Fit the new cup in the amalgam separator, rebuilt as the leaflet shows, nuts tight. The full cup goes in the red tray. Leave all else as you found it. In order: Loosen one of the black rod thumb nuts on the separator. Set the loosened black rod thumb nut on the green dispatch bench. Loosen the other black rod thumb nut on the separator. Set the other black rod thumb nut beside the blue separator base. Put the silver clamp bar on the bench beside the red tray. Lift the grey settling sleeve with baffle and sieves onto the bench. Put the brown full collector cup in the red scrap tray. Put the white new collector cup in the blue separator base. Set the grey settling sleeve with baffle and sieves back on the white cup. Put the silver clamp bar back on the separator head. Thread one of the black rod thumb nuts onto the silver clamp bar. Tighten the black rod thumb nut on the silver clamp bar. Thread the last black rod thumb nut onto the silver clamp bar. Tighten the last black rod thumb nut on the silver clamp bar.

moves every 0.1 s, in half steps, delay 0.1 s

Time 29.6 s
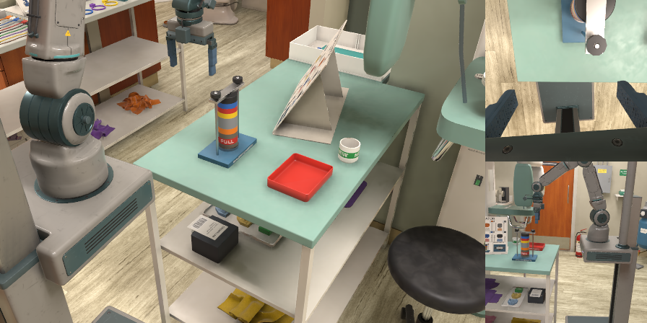C535 R472633543500600500588500452110e426527484

B504499478
B502499486
R498500501 B501499494
hold
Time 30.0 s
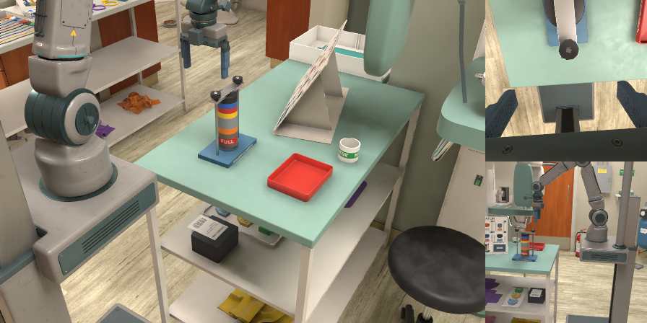C535 R479633539500600500584500446110e430527483

hold
hold
hold
R500500500500512500460 B500500500
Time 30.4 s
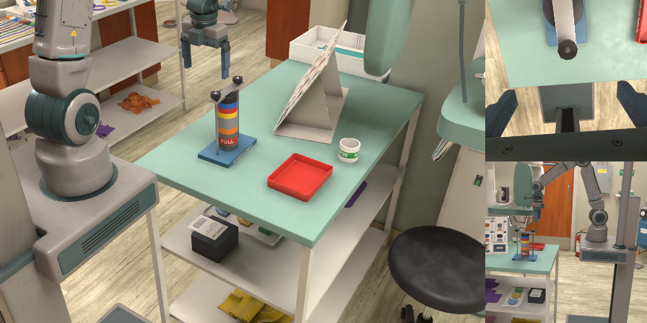C535 R479633539500600500584500446110e430527484

R503502503500526500460
R504504505500546500460
R505504507500566500466
R506504508500582500500
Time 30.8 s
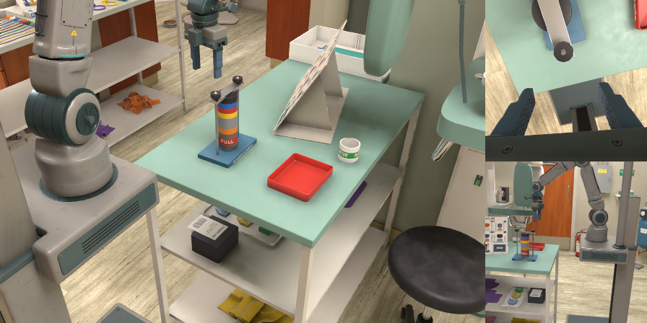C535 R480633540500600500563500422064e430528485

R508504508500590500500
R508506508500594500500
R508506508500594500500
R508506508500594500500
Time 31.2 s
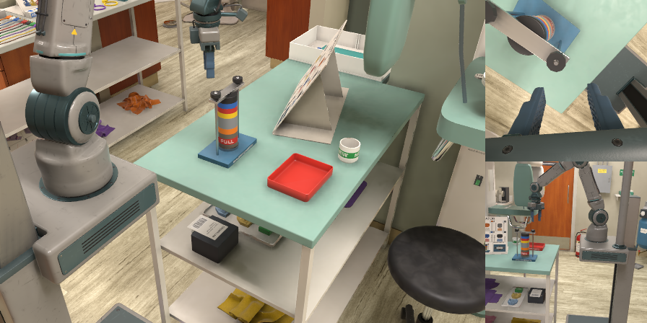C535 R481634542499600500500500400046e429529489

R508506508500596500500
R508506508499596498500
R508506508501594497500
R506506508502594499500
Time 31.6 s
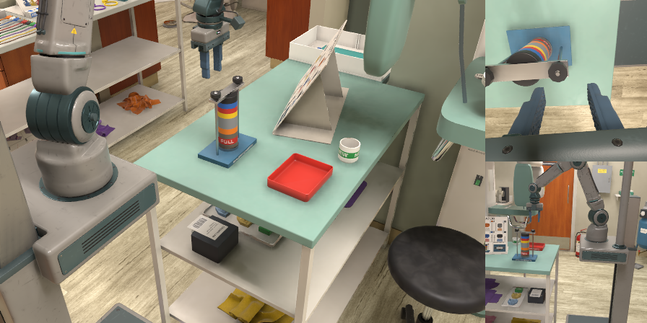C535 R483636544500600500436500423046e428530494

R508506508500594500500
R508504508500586500500
R506504508500576500500
R504502505500556500500
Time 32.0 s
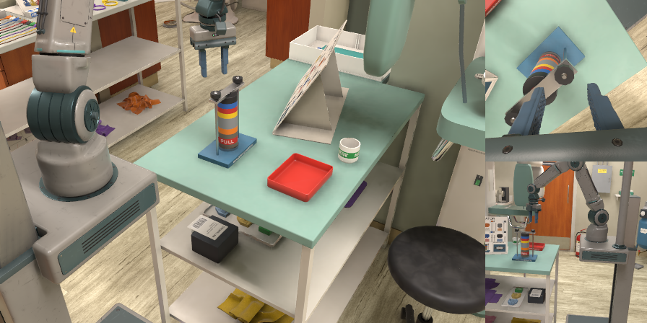C535 R484637545500600500405500470046e426532497

R503502503500536500500
R503502501500518500500
hold
hold
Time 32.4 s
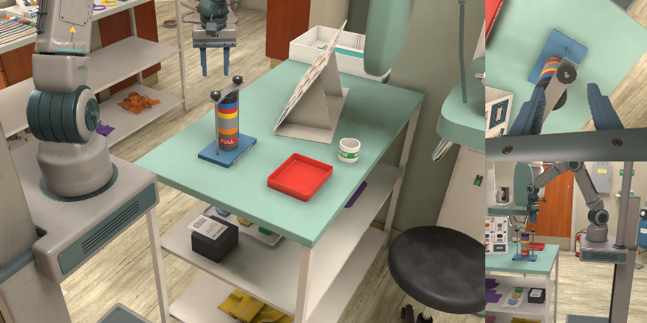C535 R485637546500600500400500494046e425533500

R499506498502508499496
R499512498502520499500
R499524498500540500500
R498536501500556500500e489518535
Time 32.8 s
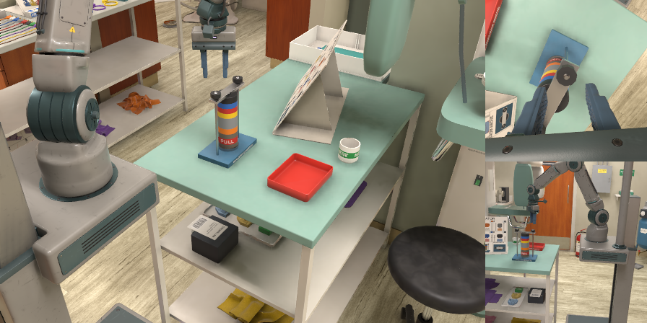C535 R485640546500600500400500509042e425534502

R498544501500560500500
R500546500499556498500
R501544497500538500500
R499538498500520500500
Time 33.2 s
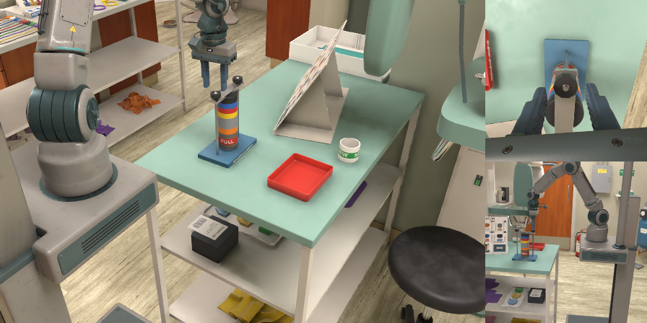C535 R484649546500600500411500546042e423539510

R499528498
R500520500500500500476
hold
R500504500500500500500
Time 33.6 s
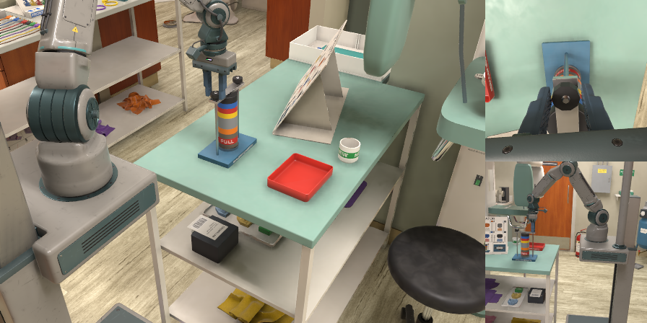C535 R484653545500600500412500548029e424540512

hold
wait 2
R500502500500454500500
R500502500500408500500
R500502500500386500500
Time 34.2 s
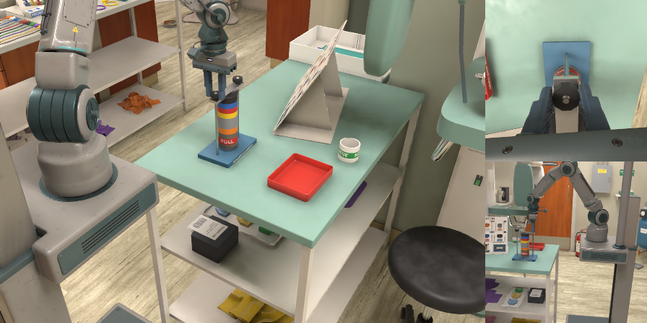C535 R484653545500600500404500529028e427539510

R500502500500386500500
R498502501500386500500
R498502501500386500500
R498502501500386500500
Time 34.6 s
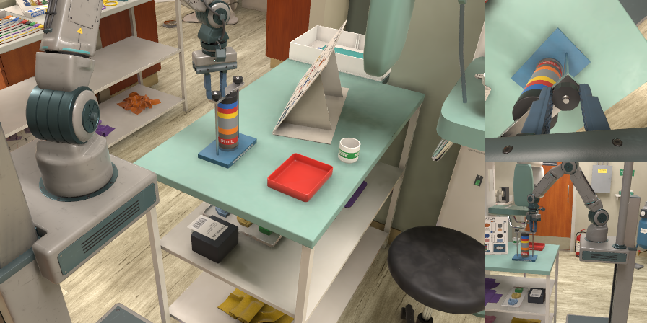C535 R485653545500600500414500449028e432537505

R498504501500386500500
R498504501500384500500
R498504501500384500500
R498504501498386501500
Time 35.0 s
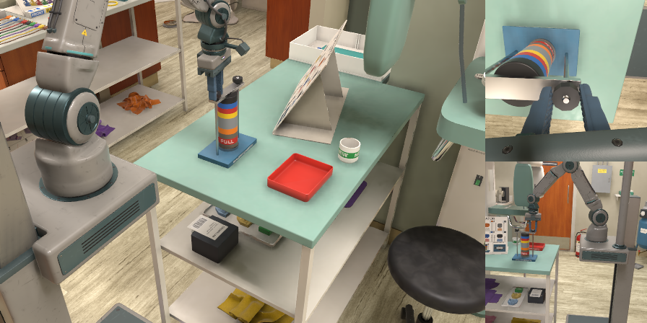C535 R485653545500600500480500402028e438536500

R497504499498386501500
R497504499498386501500
R497504499498386501500
R497504499498386501500
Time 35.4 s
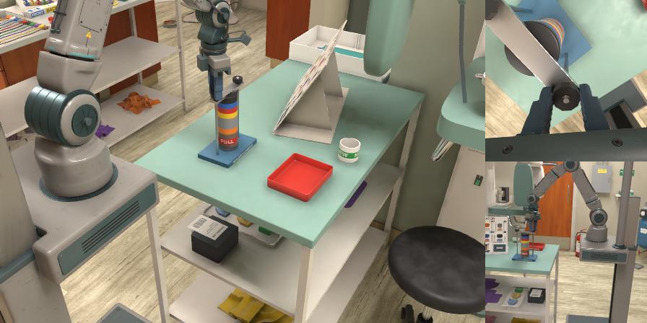C535 R485653546500600501550500414028e441535497

R497504499498386501500
R499504498498386501500
R499504498497386499500
R499504498499386498500
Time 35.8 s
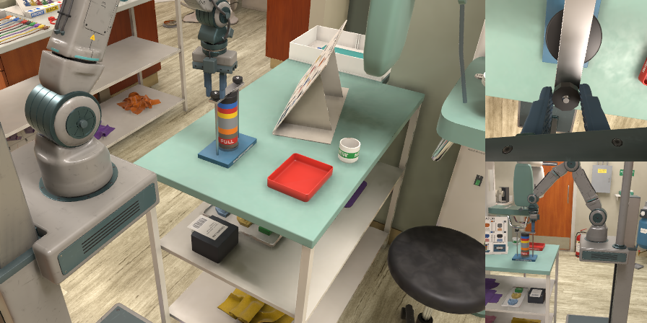C535 R484653546500600500599500489028e447535492

R499504498500386500500
R499504498500386500500
R499504498499386498500
R500504500499386498500
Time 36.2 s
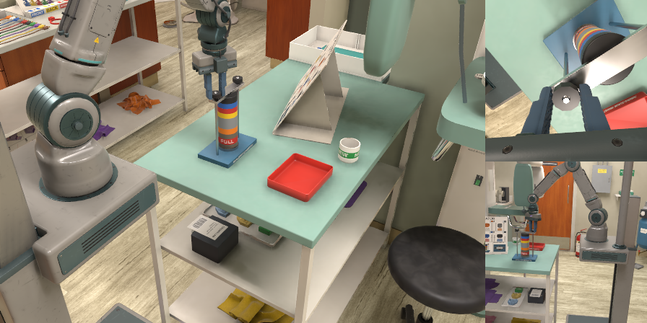C535 R484653546500600500575500566028e452536489

R500504500500386500500
R500504500500386500500
R500504500500394500500
R500504500500432500500
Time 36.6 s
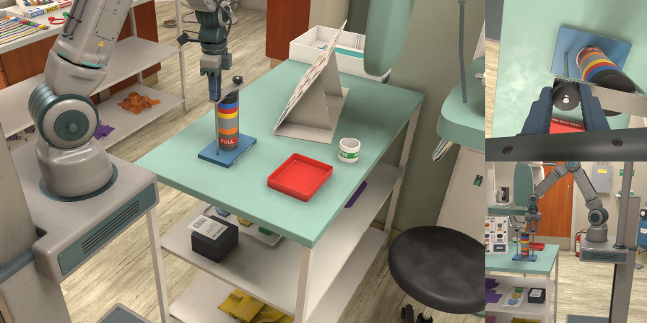C535 R484653545500600500503500600028e457537485

R500504500500472500500
hold
hold
R500500500
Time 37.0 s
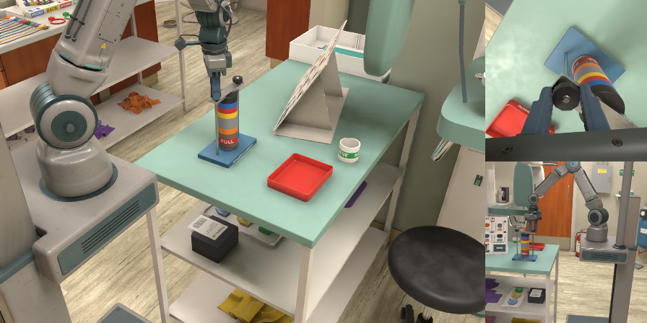C535 R484653545500600500481500598028e458537484

hold
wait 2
R500502500500548500510
R500504500500594500509
R500502500500612500500
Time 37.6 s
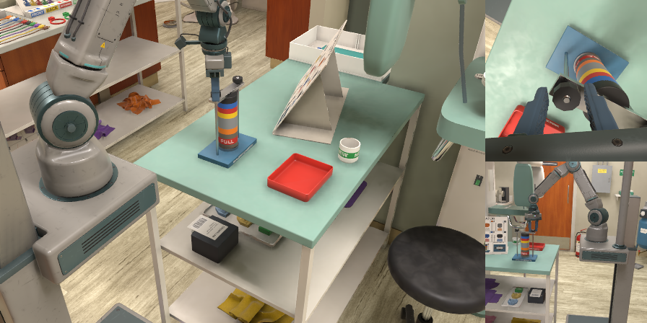C535 R484654545500600500514500599037e456537486

R500500500500612500500
R500500500500612500500
R500500500500612500500
R500500500500614500500
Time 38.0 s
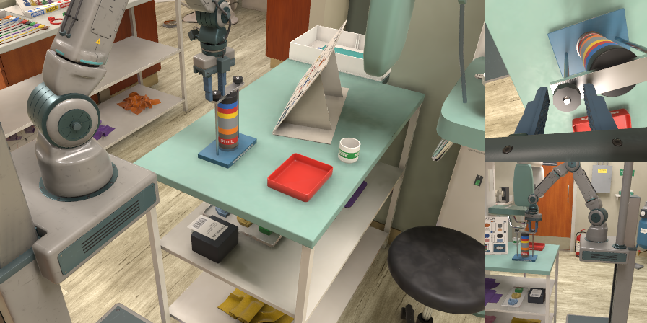C535 R484654545500600500582500557037e451536490

R500500500500614500500
R500500500500612500500
R500498500500612500500
R500498500500612500500
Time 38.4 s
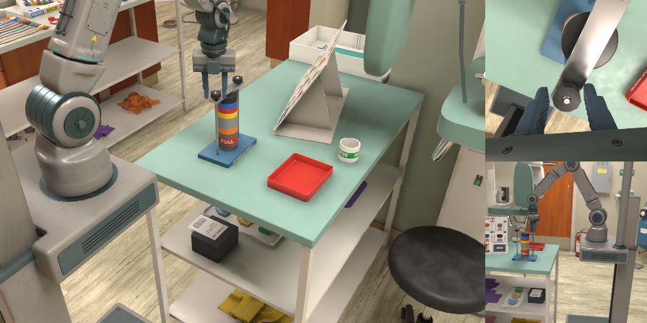C535 R484654546500600500599500487037e447535493

R500500500500612500500
R500500500500614500500
R500500500500614500500
R500500500500612500500
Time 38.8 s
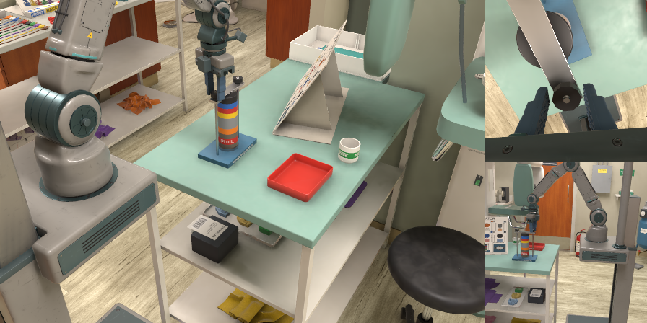C535 R484654546500600500548500412037e441535497

R500500500500612500500
R500500500500612500500
R500500500500612500500
R500500500500614500500
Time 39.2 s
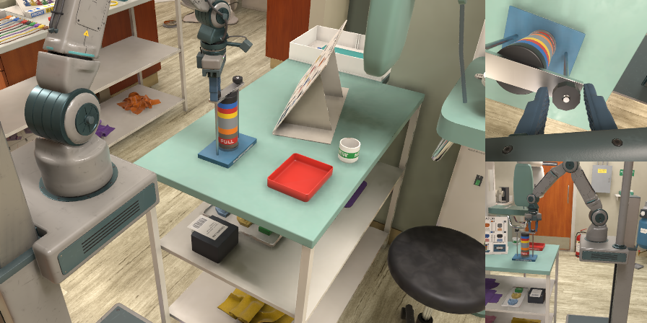C535 R484654546500600500469500405037e436536501

R500500500502614499500
R499500498502612499500
R499500498500612500500
R500500500500612500500
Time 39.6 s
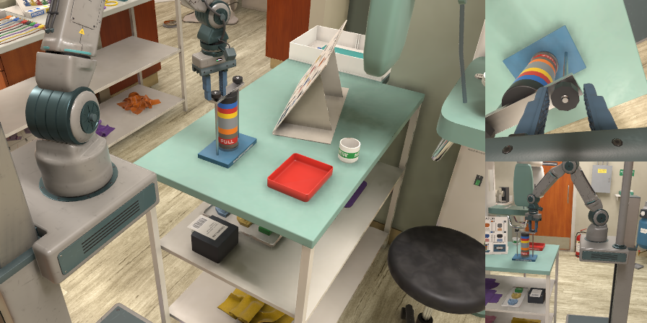C535 R484654545500600500409500459037e431537505

R501500502500614500500
R500500500500614500500
R502500499500604500480
R500500500500566500500
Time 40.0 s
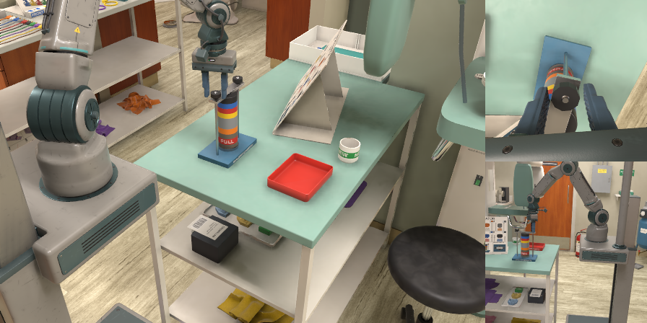C535 R484654546500600500405500530037e427539509

hold
R500500500500504500500
R500500500500492500500
R500500500500452500500
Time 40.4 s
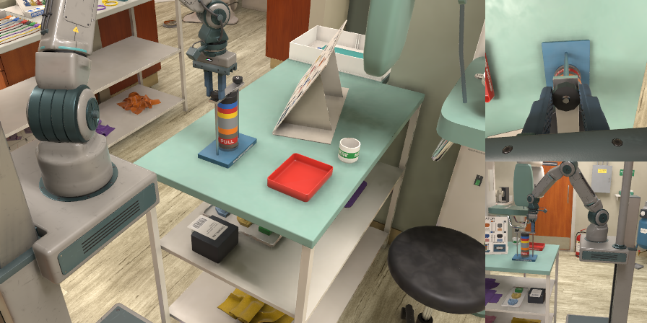C535 R485654546500600500413500548028e425540511

R500500500500410500500
R500500500500388500500
R500500500500384500500
R500500500500386500500
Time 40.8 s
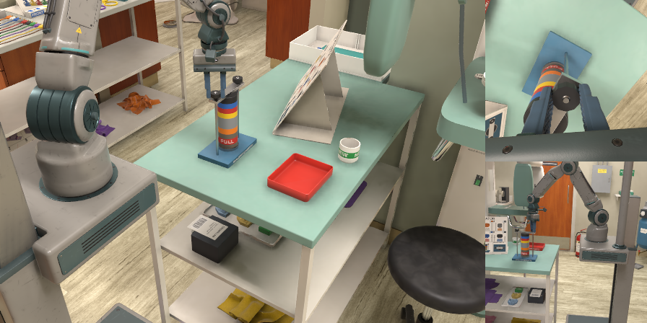C535 R485653545500600500403500475028e430538507

R500500500500386500500
R498500501500384500500
R498500501500384500500
R498500501500386500500
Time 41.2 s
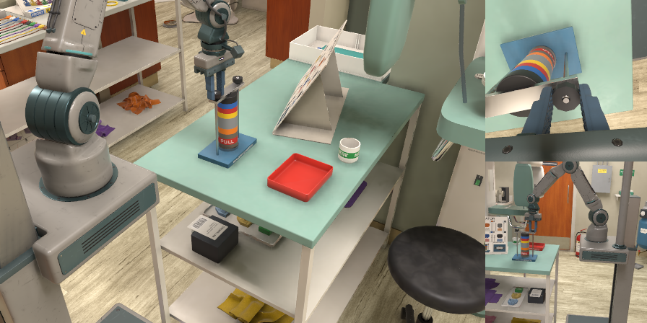C535 R485653545500600500454500411028e436536502

R498500501500386500500
R500500500500384500500
R500500500500384500500
R500500500500384500500
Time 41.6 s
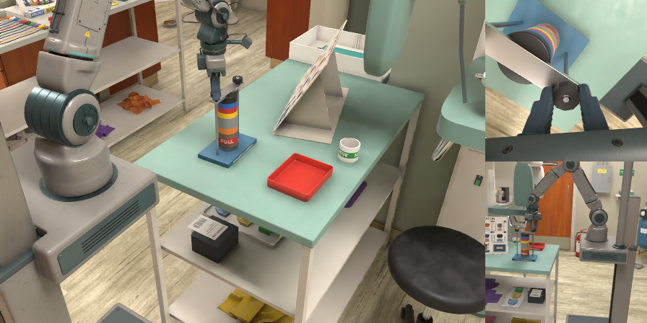C535 R484653545500600500526500404027e439535499

R500500500500384500500
R500500500500386500500
R500500500500386500500
R500498500498384501500
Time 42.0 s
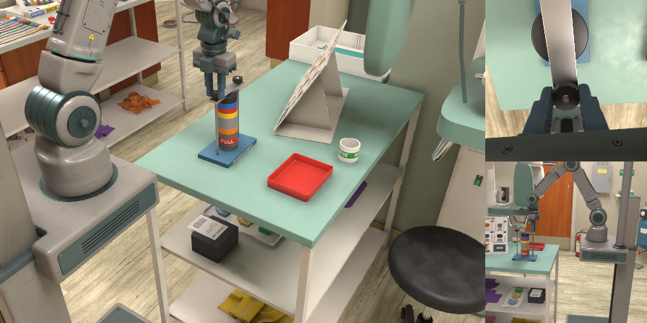C535 R484653545500600500594500465027e445535494

R500498500500384500500
R500498500500386500500
R498498501500386500500
R498498501500384500500
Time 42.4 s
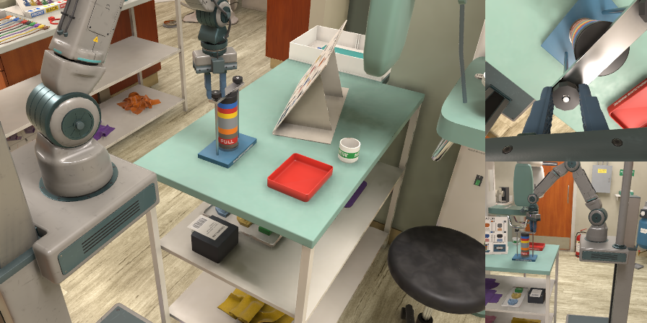C535 R485653545500600500593500538027e449535491

R498498501500384500500
R498498501500384500500
R498498501500384500500
R498498501500386500500
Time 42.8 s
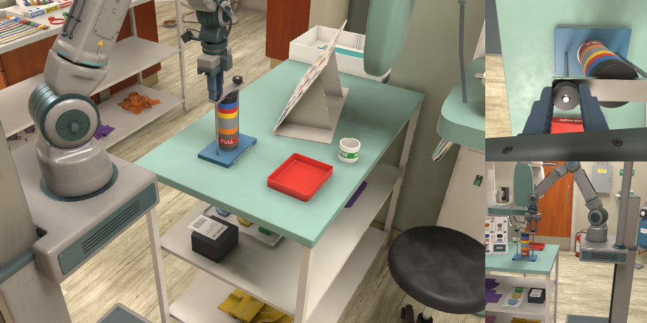C535 R485653545500600500523500597027e455536486

R498498501500394500500
R498498501500432500500
R498498501500474500500
hold
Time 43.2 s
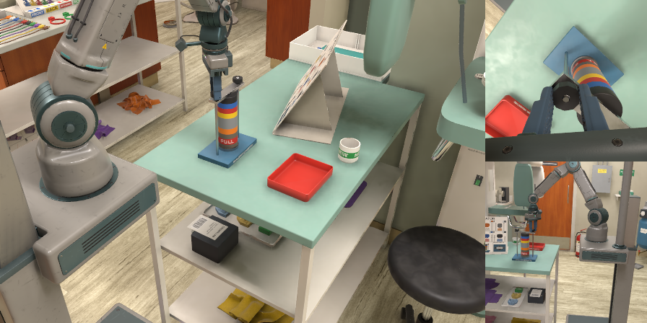C535 R485653545500600500472500596027e459537484

hold
R497500499500548500511
R497500499500594500500
R498498501500614500500
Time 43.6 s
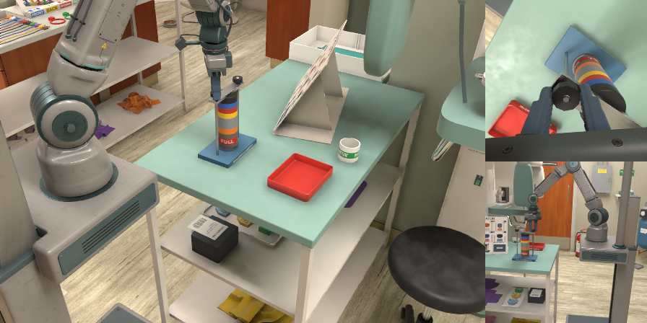C535 R484653545500600500504500600038e457537485

R502498499502616499500
R502500499502616499500
R499500498500616500500
R500500500500616500500
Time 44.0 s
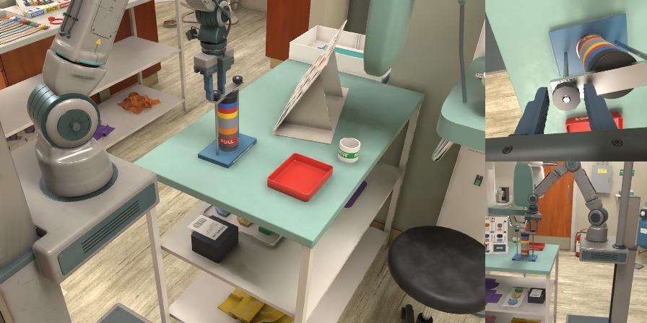C535 R484653545500600500578500563038e451535489

R500500500500614500500
R500500500500614500500
R500500500500616500500
R500500500500616500500
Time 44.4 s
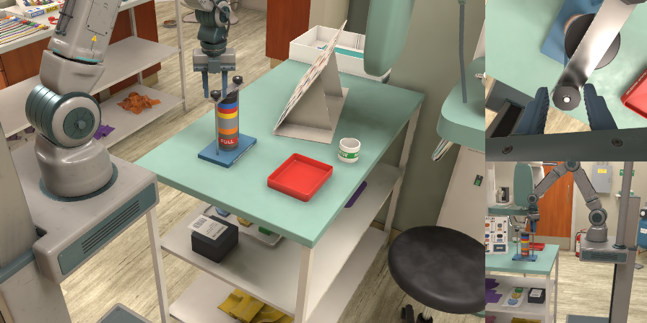C535 R484653546500600500599500483038e446535493

R500500500500614500500
R500500500500614500500
R500500500500614500500
R500500500500616500500
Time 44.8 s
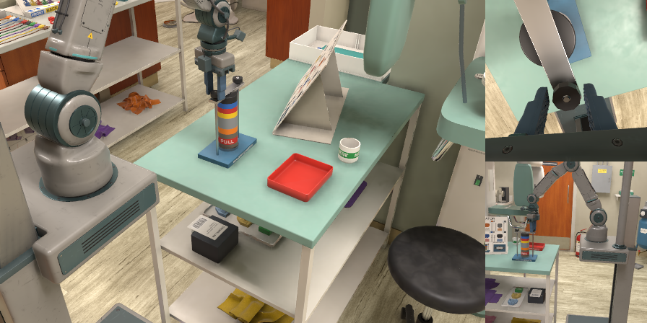C535 R484653546500600500553500415038e441535497

R500500500502616499500
R500500500502614499500
R499500498500614500500
R499500498500616500500
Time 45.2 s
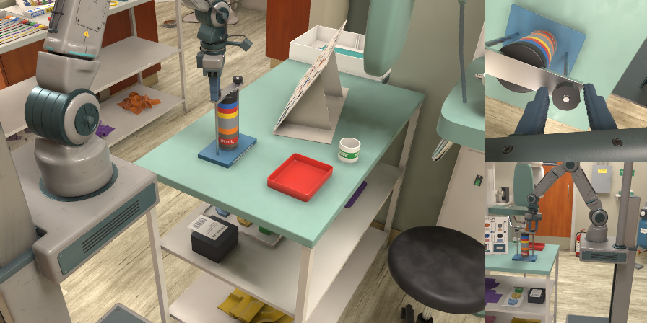C535 R484653545500600500482500402038e438535500

R500500500500616500500
R500500500500614500500
R500500500500614500500
R500500500500614500500
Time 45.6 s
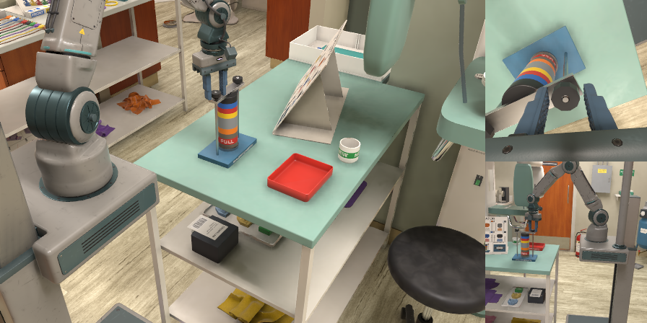C535 R484653545500600500409500458038e431537505

R500500500500616500500
R500500500500616500500
R500500500499606498480
R500500500499568498500
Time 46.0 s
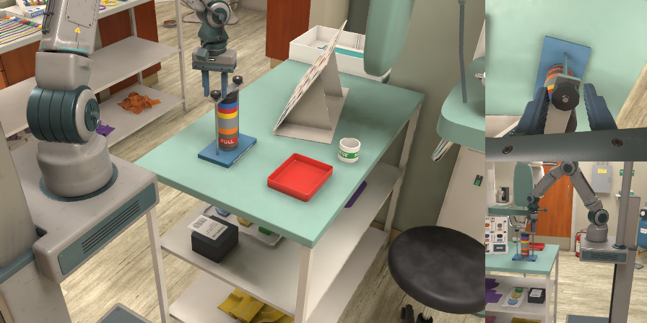C535 R484653545500600500405500530038e427539509

R500500500
hold
R500500500500492500500
R500500500500452500500
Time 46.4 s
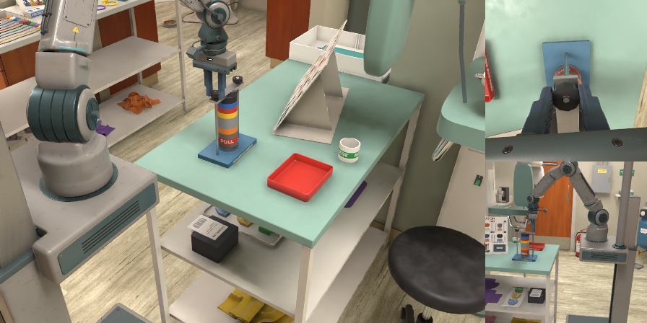C535 R484653545500600500412500547028e425540511

R500500500500408500500
R500500500500386500500
R500500500500382500500
R500500500500382500500
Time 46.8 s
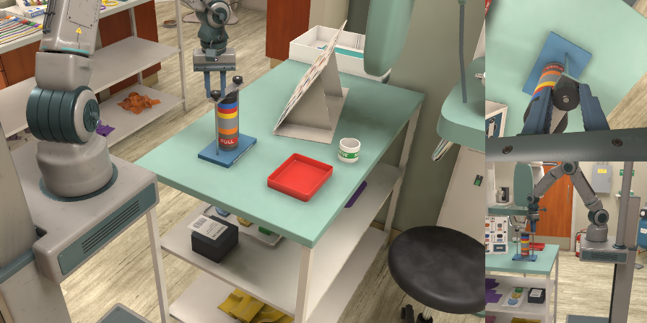C535 R485653545500600500403500474028e430537506

R498500501500382500500
R498500501500382500500
R498500501500384500500
R498500501500384500500
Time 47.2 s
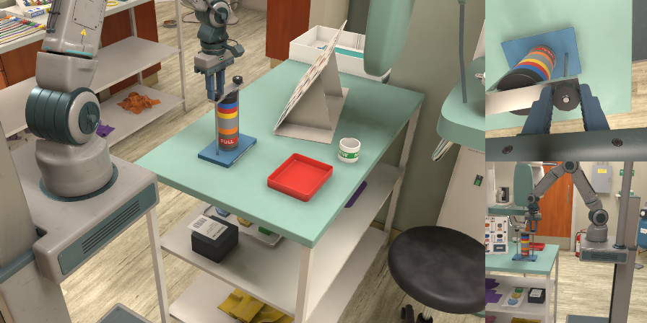C535 R485653545501600500457500410028e436536501

R498500501498382501500
R498500501498382501500
R497500499498382501500
R499500498498382501500
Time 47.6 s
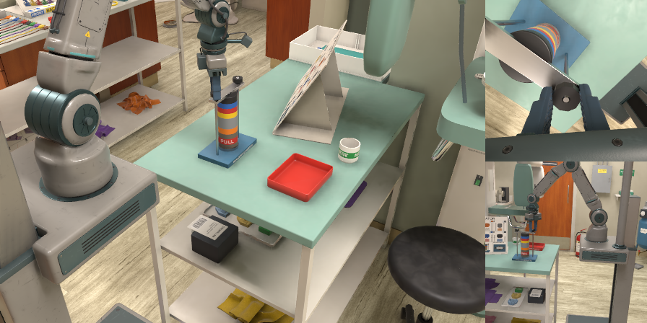C535 R485653546500600501541500409028e441535497

R499500498498382501500
R499500498498384501500
R499500498498384501500
R499500498498382501500
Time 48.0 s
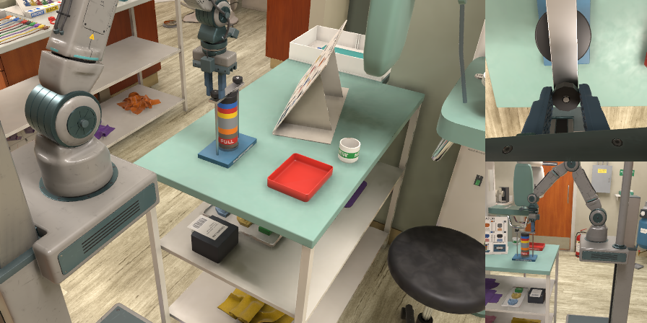C535 R484653546500600500596500471028e446535493

R499500498500382500500
R500502500500382500500
R500502500500382500500
R500502500500384500500
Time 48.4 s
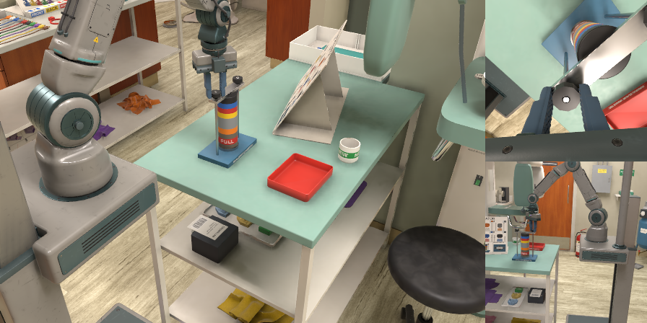C535 R484653546500600500584500555028e451535490

R500502500500384500500
R500502500500382500500
R500502500499382498500
R500502500499384498500
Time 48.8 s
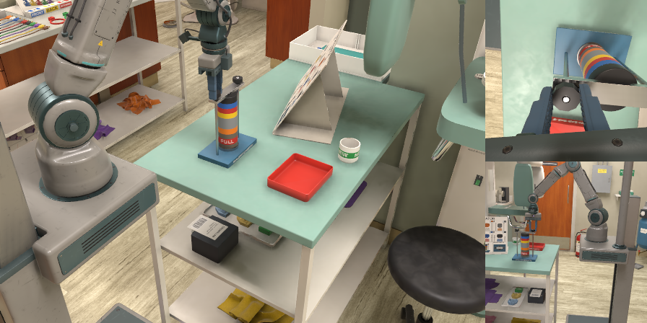C535 R484653545500600500513500599028e456536486

R500502500500392500500
R500502500500430500500
hold
R500502500500496500500
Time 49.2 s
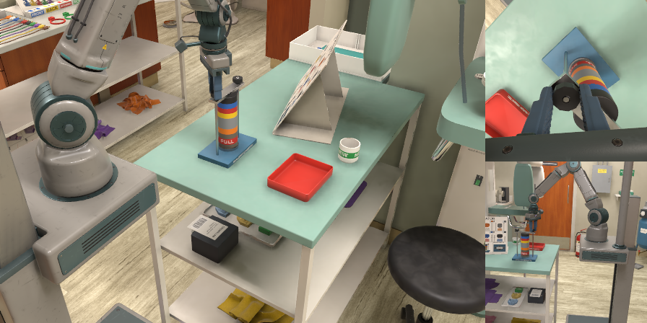C535 R484653545500600500462500592028e459537483

hold
hold
R500502500500548500510
R500502500500596500500
R500502500500618500500
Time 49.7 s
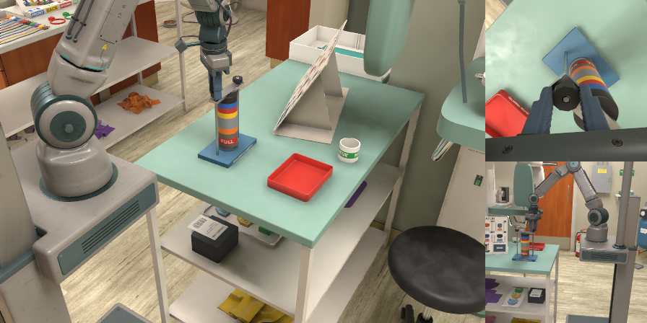C535 R484653545500600500483500599038e457537485

R500500500500618500500
R500498500500618500500
R500498500500618500500
R500500500500618500500
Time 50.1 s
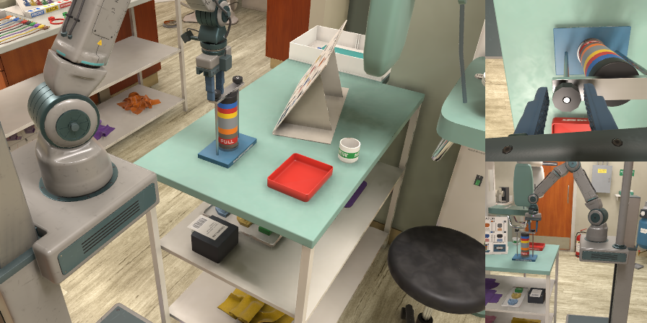C535 R484653545500600500556500583038e453536488

R500500500500618500500
R500500500500616500500
R500500500500616500500
R500500500500618500500
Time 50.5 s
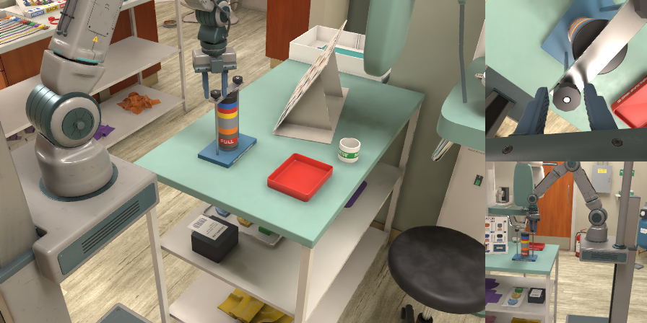C535 R484653545500600500600500501038e447535493

R500500500500618500500
R500500500500618500500
R500500500500616500500
R500500500502616499500
